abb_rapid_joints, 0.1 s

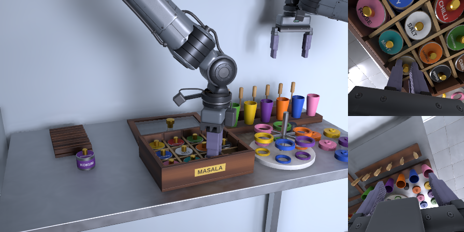R joints 10 2 -45 105 21 -112 24, 377 -5 217, 0 0 -100, 0 -100 0, 94. L joints -15 72 -80 122 8 -49 -33, 11 303 61, 0 0 -100, 91 -41 0, 19. Torso joints 756. Base. Camera -786 469 479, 92 -8 -37, -8 -100 0
T_ROB_R: MoveAbsJ [9.6,1.5,-44.5,104.6,21.4,-111.8,24.0], vmax, fine, tool0;
T_ROB_R: g_MoveTo 94.0;
T_ROB_L: MoveAbsJ [-15.1,71.8,-79.7,121.9,7.8,-49.2,-33.4], vmax, fine, tool0;
T_ROB_L: g_MoveTo 18.6;
Set_torso [756.1];
Set_base [0.0,0.0,0.0];

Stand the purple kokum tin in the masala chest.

T_ROB_L: MoveAbsJ [-15.7,77.0,-79.4,127.2,8.0,-49.4,-32.4], vmax, fine, tool0;
T_ROB_L: g_MoveTo 31.6;
Set_base [-0.2,-0.1,0.0];
